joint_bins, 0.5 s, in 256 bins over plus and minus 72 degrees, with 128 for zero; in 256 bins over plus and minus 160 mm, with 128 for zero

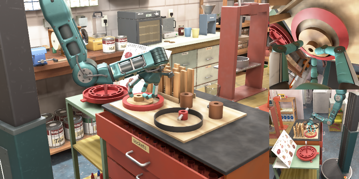R joints 44 10 95 59 -99 131, 403 -116 52, 2 46 -89, -88 -41 -23, 49, tips 0 -44 152, 10 6 137, -38 22 152. Torso joints 834. Base. Camera -541 -871 481, 73 61 -32, 63 -77 -4

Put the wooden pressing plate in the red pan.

128 128 123 127 131 123 86 128 128 128 128 128 128 128 128 128 128 128 128 128
